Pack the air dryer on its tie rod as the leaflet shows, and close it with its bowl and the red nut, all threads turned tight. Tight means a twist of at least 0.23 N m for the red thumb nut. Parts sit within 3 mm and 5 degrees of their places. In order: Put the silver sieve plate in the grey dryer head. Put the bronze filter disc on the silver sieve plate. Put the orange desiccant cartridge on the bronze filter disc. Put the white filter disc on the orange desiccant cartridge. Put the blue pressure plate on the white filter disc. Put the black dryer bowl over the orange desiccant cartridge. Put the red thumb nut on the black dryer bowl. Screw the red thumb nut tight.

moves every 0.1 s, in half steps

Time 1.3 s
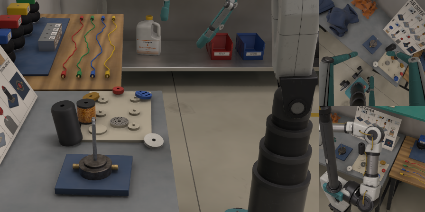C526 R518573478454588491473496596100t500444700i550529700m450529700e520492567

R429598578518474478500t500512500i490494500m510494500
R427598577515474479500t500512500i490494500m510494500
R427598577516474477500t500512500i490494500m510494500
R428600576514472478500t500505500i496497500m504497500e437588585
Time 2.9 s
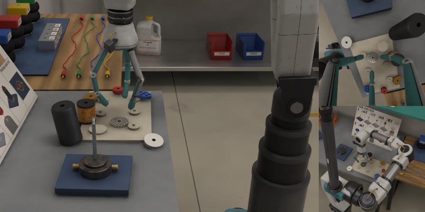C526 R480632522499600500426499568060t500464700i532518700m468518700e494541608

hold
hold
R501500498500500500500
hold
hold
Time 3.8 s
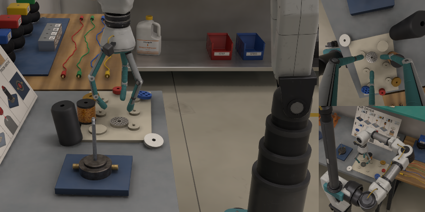C526 R479633522500600500424500565060t500464700i532518700m468518700e494542608

R503502499500486500500
R503504499500480500500
R502506496500474500500
R502510496500464500500
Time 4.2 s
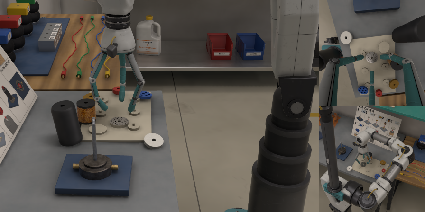C526 R479634522500600500417500556060t500464700i532518700m468518700e493543608

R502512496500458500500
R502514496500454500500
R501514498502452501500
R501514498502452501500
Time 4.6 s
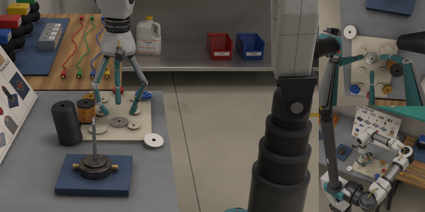C526 R479636522500600500406500535060t500464700i532518700m468518700e493545608

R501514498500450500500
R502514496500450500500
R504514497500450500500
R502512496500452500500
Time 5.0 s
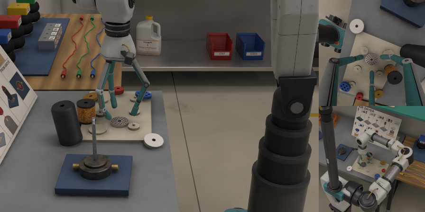C526 R479639522500600500400500509060t500464700i532518700m468518700e493548608

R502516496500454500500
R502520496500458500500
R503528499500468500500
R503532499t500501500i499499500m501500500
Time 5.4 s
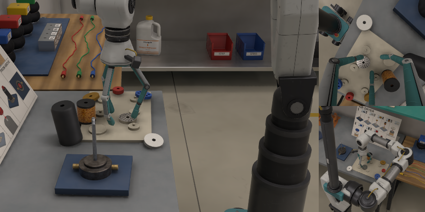C526 R479642522500600500401500488060t500464700i532518700m468518700e492550608

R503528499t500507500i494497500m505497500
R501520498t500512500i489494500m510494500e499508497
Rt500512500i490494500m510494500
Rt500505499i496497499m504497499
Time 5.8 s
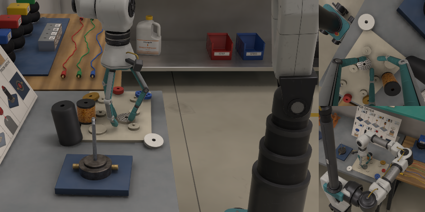C526 R480644522501600500401501486036t500476699i521512700m478513700e492551607

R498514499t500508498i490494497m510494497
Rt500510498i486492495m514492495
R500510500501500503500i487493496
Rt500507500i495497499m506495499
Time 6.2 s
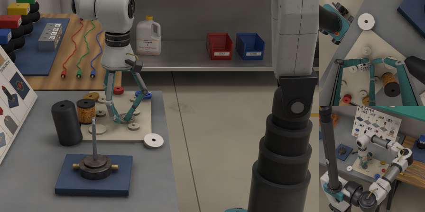C526 R480644522501600500401501486010t500485696i508504695m491506695e492551607

Rt500494503i511506504m490504504
R500508500t500490504
R500508500t500488505m488507504
R502500501t500488505i503502501m489507504
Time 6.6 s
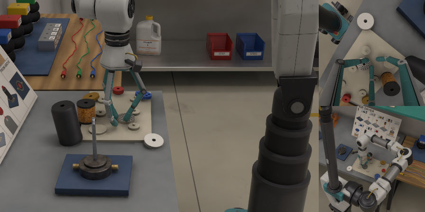C526 R479644522500600500401500485025t500483698i519511699m484508698e492551607

R504492500502502501500t500485505i503502501m487509504
R505484503500508500500t500477504i507505501m490507501
R508476506500516500500t500473501i512507500m491505499
R514474516500522500500t500478499
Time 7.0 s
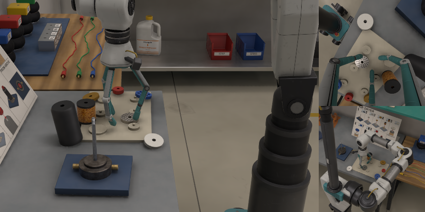C526 R479642522501600500401501490062t500456701i528517700m470518700e492550608

R521474524499526502500t500498498m497501499
R522480527502524501500t500509499
R521488524500520500500t500511499
hold
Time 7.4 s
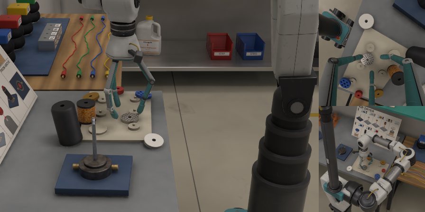C526 R482639526500600500400500502061t500462700i532518700m468518699e494548612

R510496507500506500500
Rt500501500
hold
R501498498
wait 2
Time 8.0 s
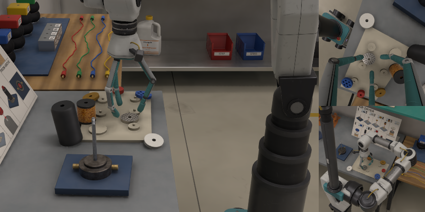C526 R483639527500600500400500503060t500464699i532518700m468518699e494547613

hold
R502498496
hold
hold
R504498497
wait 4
R509506500500494500500
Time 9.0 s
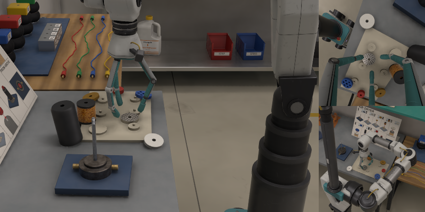C526 R483639527500600500400500503060t500464699i532518700m468518699e494547613

R515514501500490500500
R519526503500488500500
R517532502502490501500
R511534501
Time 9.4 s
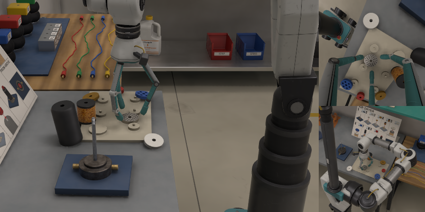C526 R485642528500600500400500498060t500464699i532518700m468518699e494549613

R505530498
R503520499500498500500
hold
hold
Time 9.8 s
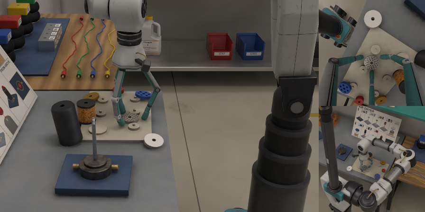C526 R486645528500600500400500497060t500464699i531518699m468518699e494551613

hold
Rt500502500i498499500m502499500
R503502499t500508500i493496500m507496500
Rt500512500i490494500m510494500
Rt500501500i499500500m501500500
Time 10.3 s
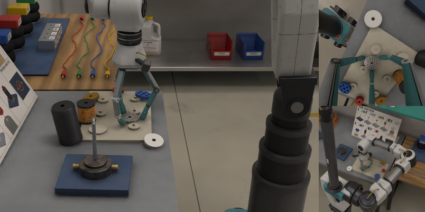C526 R486645528500600500400500496047t500471699i527515699m474515699e494551613

Rt500505499i494496499m506497499
R501502498t500508498i490494498m510494498
Ri490494498
Ri490494498m510494498
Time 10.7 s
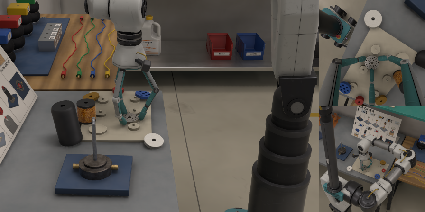C526 R486646528500600500400500496042t500473699i524514699m476514699e494551613

hold
Rm510495498
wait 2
R503494499
R502486496
R502478496
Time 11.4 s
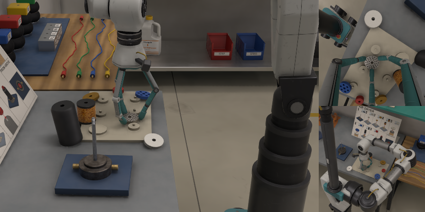C526 R486645528500600500400500496042t500473699i524514699m476514699e494551613

R502472496
R504468497
R503468499
R501474498
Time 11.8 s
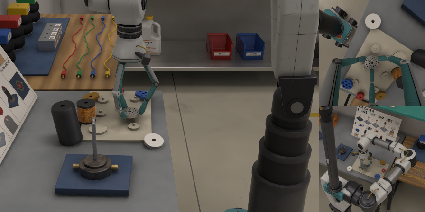C526 R486641527500600500400500497042t500473699i524514699m476514699e494549613

hold
hold
hold
hold
R500490482500506500500
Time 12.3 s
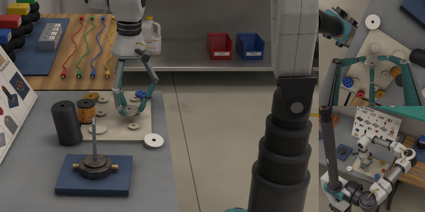C526 R486639527500600500400500496042t500473699i524514699m476514699e494548614

R495480466500514500500e494486468
R489464438500524500500
R483450418500534500500
R481440401500542500500
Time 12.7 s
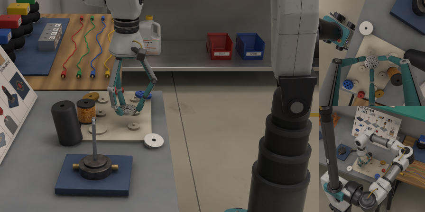C526 R484635521500600500400500506042t500473699i524514699m476514699e493545607

R478436393500546500500
R476432387499548502500
R475432385499548502500
R475430385499548502500
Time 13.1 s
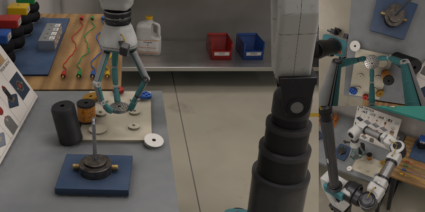C526 R480626504500600500405500530042t500473699i524514699m476514699e492541591

R476430383499548502500
R477430385500548500500
R477432385500548500500
R479436391499546502500i490495497
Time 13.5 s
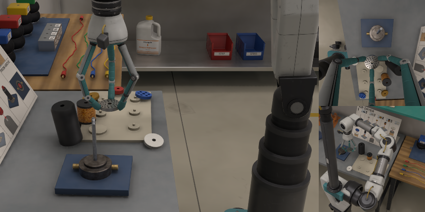C526 R476615487501600501415500553042t500473699i524514699m476514699e493537574

R480440398499544502500
R485452419499534502500
R489462438499526502500
R494476463
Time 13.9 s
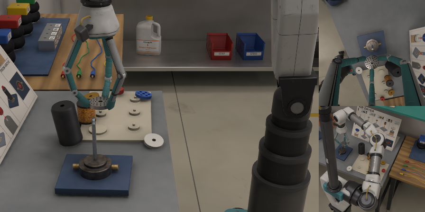C526 R473608473501600500428500569042t500473699i524514699m476514699e497535559

hold
hold
hold
hold
hold
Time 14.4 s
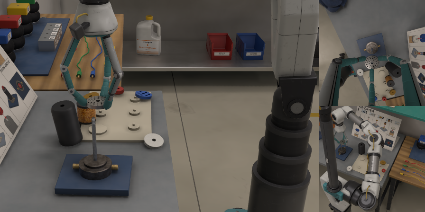C526 R473606471500600500430500572042t500473699i524514699m476514699e498534557

hold
hold
R503498504
hold
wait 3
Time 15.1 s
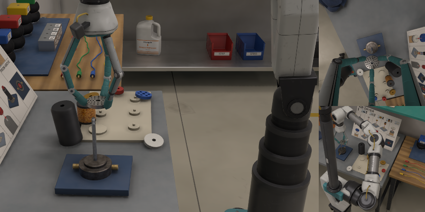C526 R473606471500600500430500571042t500473699i524514699m476514699e498534557

R498502481
R494506468
R494508463
R496506473
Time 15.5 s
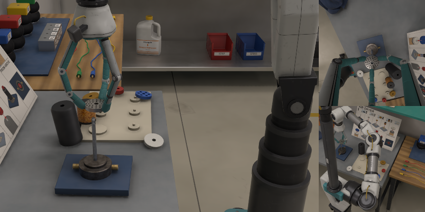C526 R472607468500600500430500571042t500473699i524514699m476514699e499536553

R500502487502502501500
R500500496
hold
R502498501500500500500
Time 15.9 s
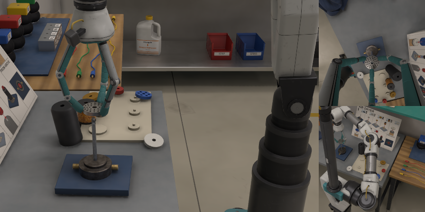C526 R472608466500600501431499572042t500473699i524514699m476514699e500536551

R502498501
hold
hold
R503498504 B500501500
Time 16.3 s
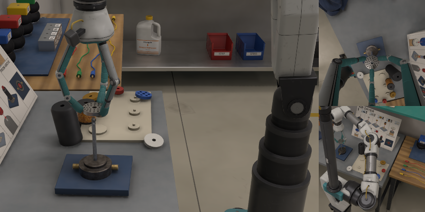C526 R472608466500600501430500572042t500473699i524514699m476514699e500536551

R504498506 B500503500
R504498513 B500505500
R505498516 B500508500
R505498521 B500510500
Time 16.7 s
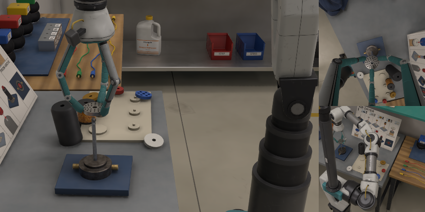C526 R472607466500600500430500572042t500473699i524514699m476514699e499536551

R503498524t500506499i491495498m510494497 B500512500
R505498530 B500513500
R505498534 B500514500
R505498538 B500515500
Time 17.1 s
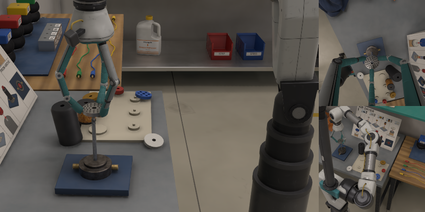C526 R472607466500600501430500572042t500473699i524514699m476513699e497535551

R506498541 B500516500
R506498541 B500517500
R508498542 B500517500
R508500542 B500516501
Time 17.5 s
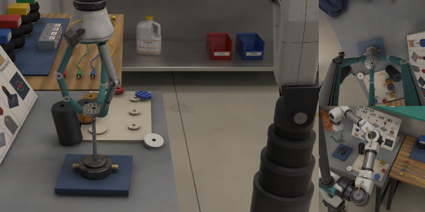C526 R471607465500600500430500572042t500473699i524514699m476513699e494534551

R508498542 B500516501
R506498541 B500515500
R507498539 B500514500
R507498535 B500513500
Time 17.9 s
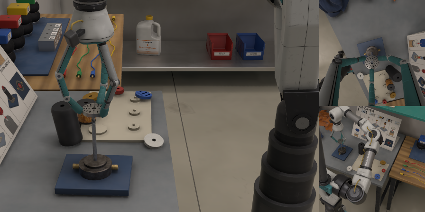C526 R472608465500600500430500572042t500473699i524514699m476513699e493533552

R506498532 B500511500
R504498527 B500509500
R504498522 B500507500
R504498518 B500506500
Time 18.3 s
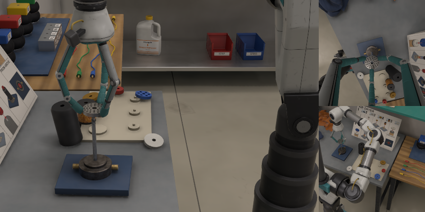C526 R472608466500600501430500572042t500473699i524514699m476513699e492533552

R504498511
Ri491494498m511496497
R503498504
hold
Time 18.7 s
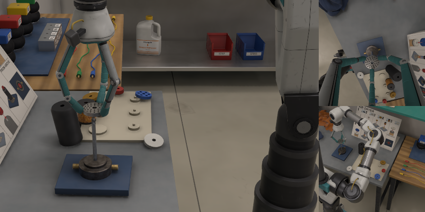C526 R472608466500600501430500572042t500473699i525513699m477514699e491533553

hold
Ri489495497m509494497
hold
hold
